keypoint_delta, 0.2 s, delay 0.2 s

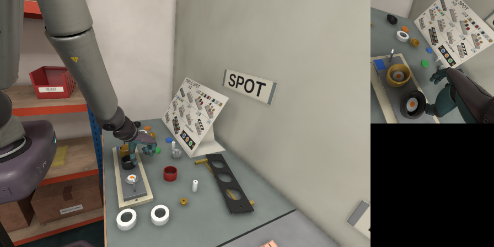R -137 411 540, 1 100 0, 61 0 80, 59, tips 11 13 124, 24 87 125, 6 87 125, -10 40 66, -21 40 59. Base. Camera 472, 3 43 90, 100 -7 0

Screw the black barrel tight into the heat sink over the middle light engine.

R455501483496499494503499507t503493500i500501500m500501500r500500500l500500500 B500500500
